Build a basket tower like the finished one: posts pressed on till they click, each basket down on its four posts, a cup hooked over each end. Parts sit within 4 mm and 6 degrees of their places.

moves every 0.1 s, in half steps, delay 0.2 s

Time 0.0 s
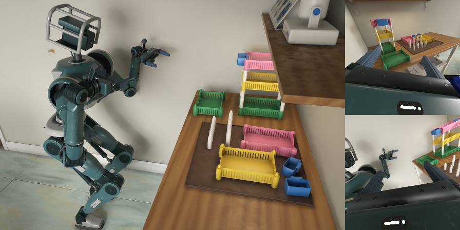C530 R443599503546506589588514454110e399668463 L484627631576508435436530429110e422694679

hold
L502516504498498503500
L506542510497496510500
L507570516494492518500
L510592522493488524500
L509604524491488527500
L507610525491488527500e421536466
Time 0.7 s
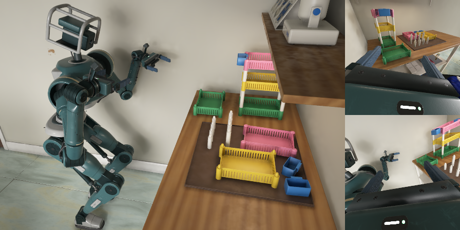C530 R443599503546506589588514454110e399668463 L485638633577513438437521425110e415698677

L500612523495488525500e422530464
L498612524498486524500
L493610524499486525500
L490610522499488525500
L485610521500490523500
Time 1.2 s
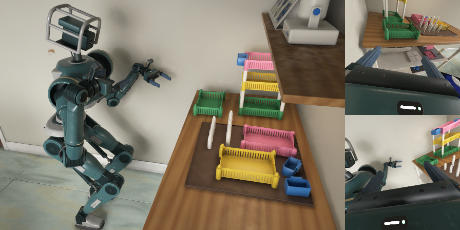C530 R443599503546506589588514454110e399668463 L486668640580529447444502417110e393707669

L480610523501488522500e434500471
L474610522503488523500e439498469
L472608521503490523500e444494477
L467606520504492521500e447492481
L463606520504490521500
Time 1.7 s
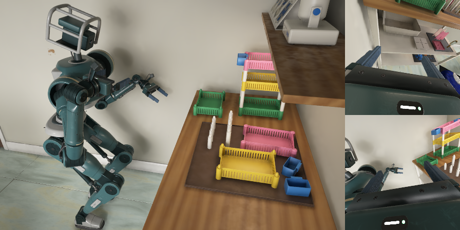C530 R443599503546506589588514454110e399668463 L480699646577546456454492412110e374708662

L460604521506490522500
L457602519507492520500
L452600519507494520500
L447598520509494521500
L445596519509494521500e469488482
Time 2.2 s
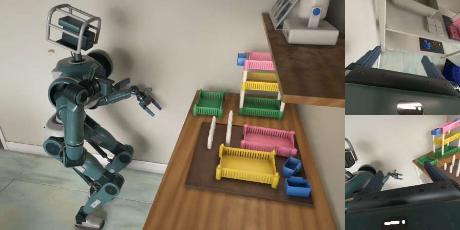C530 R443599503546506589588514454110e399668463 L470728652570562464464488408110e360705657

L442594520507494520500e473488479
L438592519507496520500e473488487
L433590519510496519500
L430588517510498519500
L427584518510498519500
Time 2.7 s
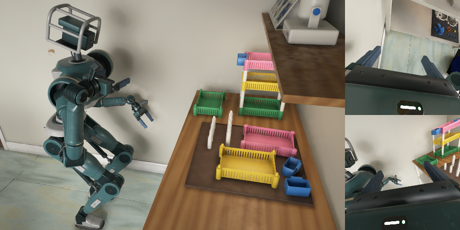C530 R443599503546506589588514454110e399668463 L452756658556578474471489405110e350700652

L424582519510498519500
L423580518510498519500
L421576517510500519500
L417572516510502519500
L426558515509502517500e490494494
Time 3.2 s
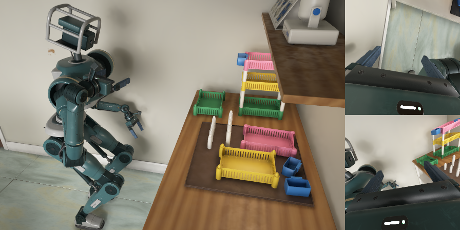C530 R443599503546506589588514454110e399668463 L433777663543588481474492404110e345698651

L460530509e495498493
L489508503501500503500
hold
hold
hold
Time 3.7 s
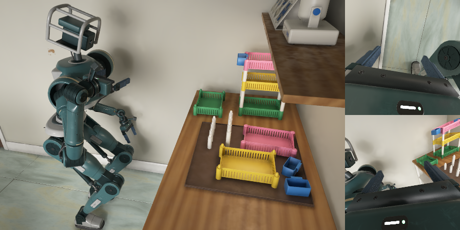C530 R443599503546506589588514454110e399668463 L421787665534593485474494404110e343696650

hold
R500496500 L501494498
R500486500e500486500 L501486498e500486500
R500472500e499472502 L500474500e502472501
R500462500e500462500 L500462500e500462500
R500454500e500454496 L500452500e496458500
R500452500e500452496 L500452500e496458500
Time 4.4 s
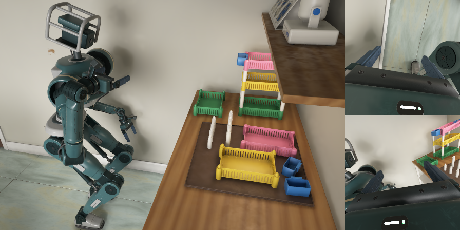C530 R443595503546506589588514454110e399664463 L421784665534593485474494404110e343693650

R500458500e501458498 L500458500e500460500
R500462500e500462500 L500460500e500460500
R500462500e500462500 L500460500e500460500
R500460500e500460500 L500462500e500460500
R500460500e500460500 L500462500e500460500
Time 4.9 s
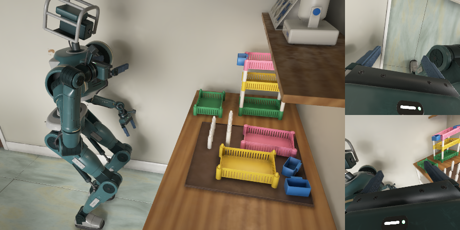C530 R443582503546506589588514454110e399650462 L421770665534593485474494404110e342679650

R500462500e500462500 L500462500e502462501
R500464500e501464503 L502464501e502462501
R500462500e502462501 L500462500e500460500
R500460500e500460500 L500460500e500460500
R500462500e499462502 L500462500e501462498
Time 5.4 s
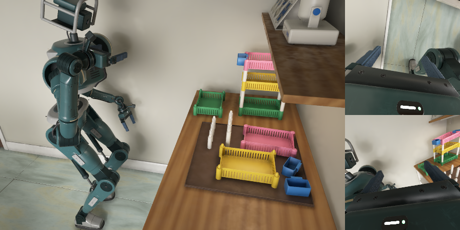C530 R443571503546506589588514454110e399639462 L421759665534593485474494404110e342668651

R500470500e500470504 L500470500e504464500
R500482500e499482506 L500482500e504474500
hold
hold
hold
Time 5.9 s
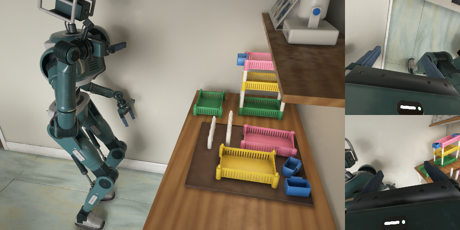C530 R443563503546506589588514454110e399632463 L421751665534593485474494404110e343661650

hold
hold
B502500501
R500500500 B510498504
B522495509
B535491514
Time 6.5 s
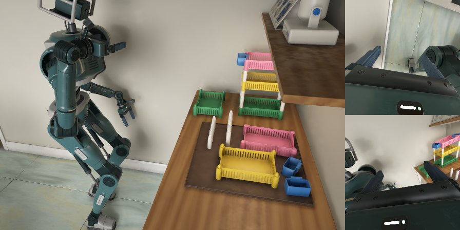C530 R443563503546506589588514454110e399632463 L421751665534593485474494404110e343661650

B546489517
B554488520
B558488523
B559487524
B557487522
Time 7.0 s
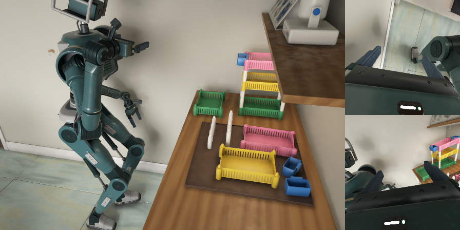C530 R468563501541506591590514459110e426632458 L437751661535593487479494402110e360661642

B551489520
B544491517
B534492514
B522495509
B509498504
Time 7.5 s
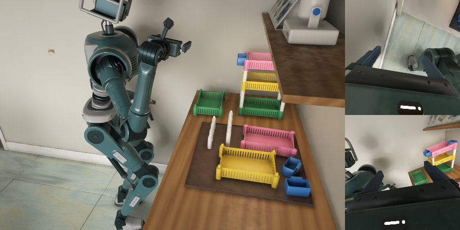C530 R504563500533506594593514467110e466632454 L460751658536593490487494401110e385661633

hold
hold
hold
hold
hold
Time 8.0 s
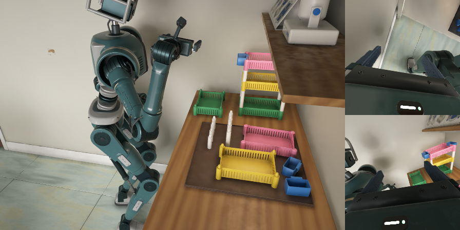C530 R511563501531506595594514468110e473632454 L464751657536593491489494401110e389661631

hold
R509518508497504501500
R523538516493508500500
R535556523486516504500
R544570528480522507460
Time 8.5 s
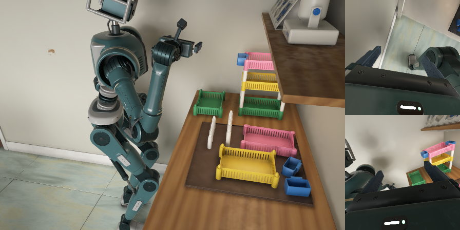C530 R513567503534508594593513465110e473635455 L464751657536593491489494401110e389661631

R547576527477524508460
R548578525477526508460
R548580525478526510460
R548580525480526511460
R546580524480526511462
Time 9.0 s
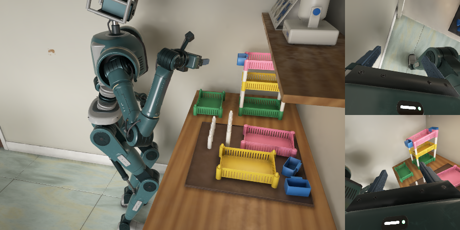C530 R526588510553529579581510442078e466640455 L464751657536593491489494401110e389661631

R546580524479528513500e490498494
R544580523480528514500e499492495
R544580523482526515500e504488493
R543580522484526516500e515484497
R544578521483528518500e529490505
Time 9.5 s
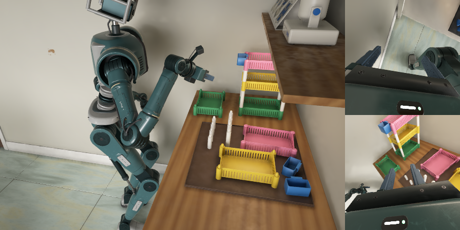C530 R538608516565548559564507424040e464640454 L464751657536593491489494401110e389661631

R543580522483528518500e543498518
R542580524484528519500e550510529
R540580523486526520500e552520542
R537578524488526521500
R536578526488528521500
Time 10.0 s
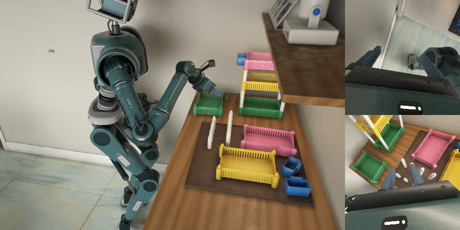C530 R550630523567567533542504409040e473639458 L464751657536593491489494401110e389661631

R533580526489526519500
R532578528492524518500
R529572526494520518500
R523558525496512511500
R517540519
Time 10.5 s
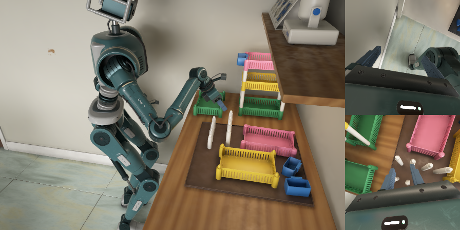C530 R560654531556582510517500401040e487646475 L464751657536593491489494401110e389661631

R508520509
hold
hold
R500500500
hold
hold
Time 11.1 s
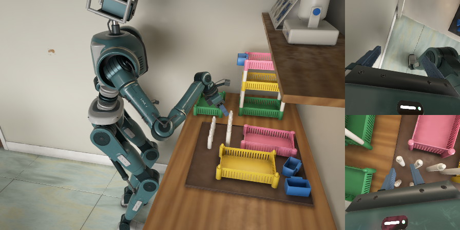C530 R563660534555583508515500401040e488648478 L464751657536593491489494401110e389661631

hold
R511512504501502498500
R523524509
R527534509503500499500
R530538508
R530540508501500498500
R529538505
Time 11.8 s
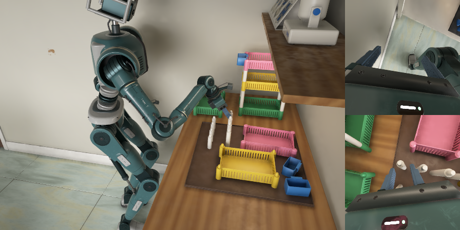C530 R568666536556582509514501401040e488649480 L464751657536593491489494401110e389661631

R523534504
R517526503
R511516502
hold
hold
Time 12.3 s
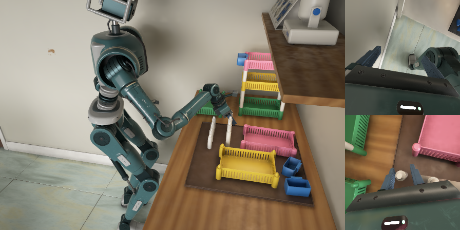C530 R574675537556582509514501401040e489651484 L464751657536593491489494401110e389661631

R500498500500500500460
hold
hold
hold
hold
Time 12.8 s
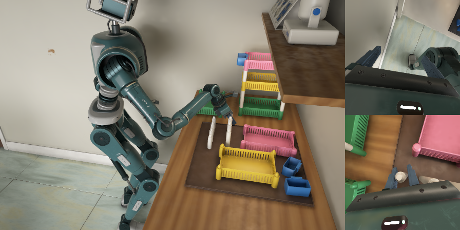C530 R575675537556582509514501401019e489651484 L464751657536593491489494401110e389661631

hold
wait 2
R498478503
R496454511500498500500
R486446540500490500500
R477448572500484500500
